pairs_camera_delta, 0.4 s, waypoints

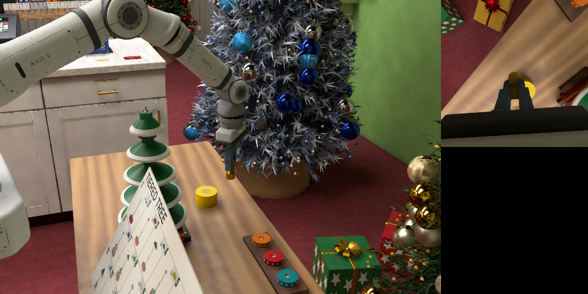R 28 51 1290, -1 91 41, -40 37 -84, 12. Camera 1429, 0 -91 -41

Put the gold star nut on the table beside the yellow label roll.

position x=+12 y=+65 z=+41 rotation rx=+0.0 ry=+2.8 rz=+0.8 grip=-12
